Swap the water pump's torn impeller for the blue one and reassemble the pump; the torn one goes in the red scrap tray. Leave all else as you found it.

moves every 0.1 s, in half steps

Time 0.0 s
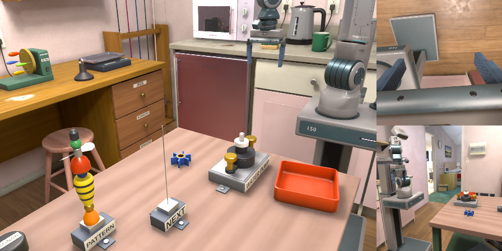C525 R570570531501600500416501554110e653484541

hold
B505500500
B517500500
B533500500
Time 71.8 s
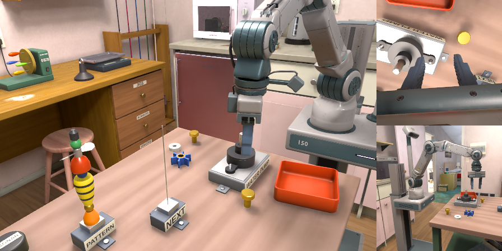C525 R529584399500600499477499403045e580505467

R503462596500526500500
R503490579501526498500
R501520559501526498500
R499550534501526498500
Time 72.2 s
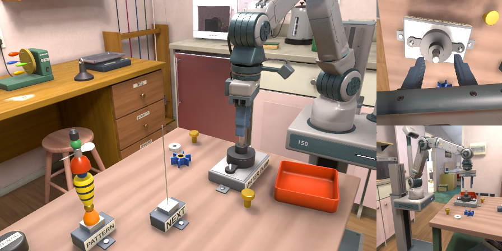C525 R530582414500600499461499408045e586497477

R498566512500524500500
R500558500500520500500
R500542500502516501500
R500524500
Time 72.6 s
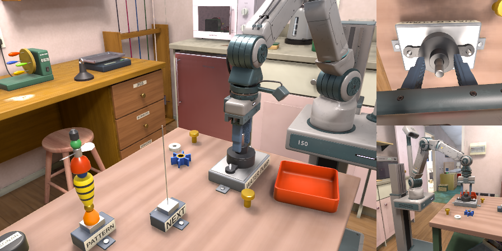C525 R530595415500600500446500416045e584498475

R500514500500502500500
R500506500
hold
R500500500
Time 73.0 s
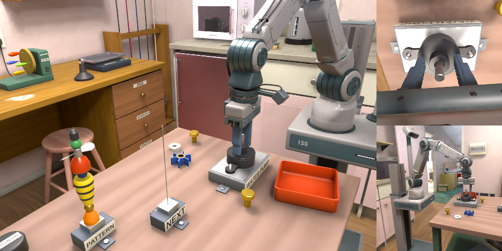C525 R530596415500600500446500416045e584499475

R500500500500500500460
R500500500500500500460
R500500500500500500470
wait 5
R500476500
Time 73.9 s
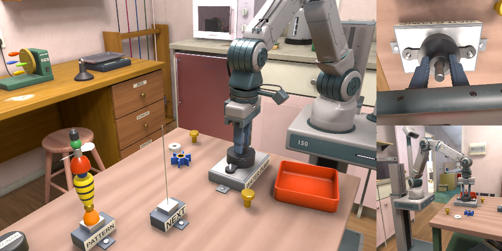C525 R530596415500600500446500416030e584499475

R500450500
R501424503500496500500
R501404503500492500500
R501404504500488500500
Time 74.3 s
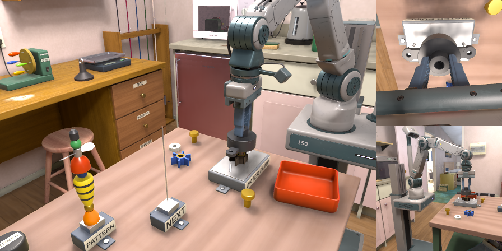C525 R530584415500600500448500415030e588496478

R497418508500486500500
R487450521500486500500
R474484538500488500500
R463520553500488500500
